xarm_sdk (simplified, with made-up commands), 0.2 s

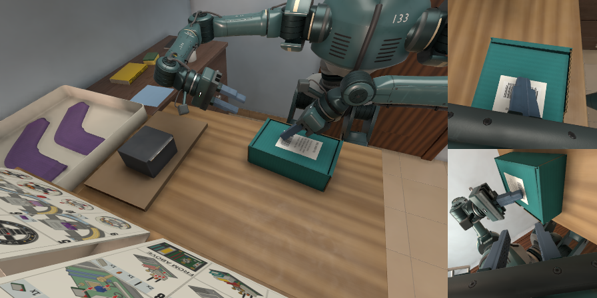R 414 -298 160, -21 87 -45, -6 -47 -88, 40. L 416 -151 86, 8 -62 -78, -97 14 -22, 0. Base. Camera 903 -121 526, -62 -29 -73, -37 93 -5
right.set_servo_cartesian([413.8, -297.8, 159.7, -116.8, 8.8, 9.1])
right.set_gripper_position(310)
left.set_servo_cartesian([415.8, -151.0, 85.7, -164.7, -35.6, -107.5])
left.set_gripper_position(0)
base.move(0.0, 0.0, 0.0)

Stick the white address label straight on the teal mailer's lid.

right.set_servo_cartesian([414.5, -298.0, 159.2, -116.7, 8.8, 9.1])
left.set_servo_cartesian([415.6, -149.7, 90.8, -165.1, -35.2, -107.2])
left.set_gripper_position(2)
base.move(0.0, -0.2, 0.0)
